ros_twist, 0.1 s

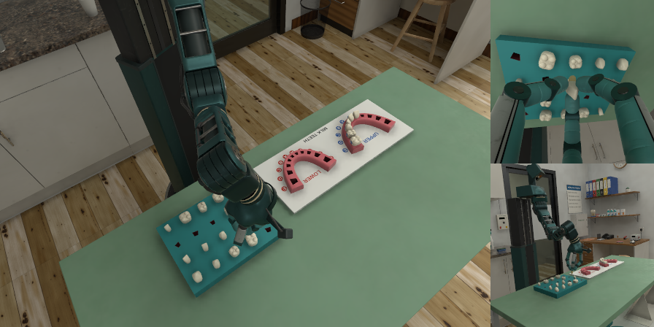R 481 -368 127, -16 -17 -97, -66 -72 23, 12, tips 0 -14 152, 12 7 151, -12 7 152. Base. Camera 702 -605 776, -39 48 -78, 83 56 -7

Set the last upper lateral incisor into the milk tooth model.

twist: {linear: {x: 0.200, y: 0.197, z: 0.005}, angular: {x: 0.03, y: -0.02, z: 1.84}}
gripper: {position: 0.000}
thumb: {thumb_x: 0.000, thumb_y: 0.000, thumb_z: 0.000}
index: {index_x: 0.000, index_y: 0.000, index_z: 0.000}
middle: {middle_x: 0.000, middle_y: 0.000, middle_z: 0.000}
cmd_vel: {linear: {x: 0.000, y: 0.000}, angular: {z: 0.00}}
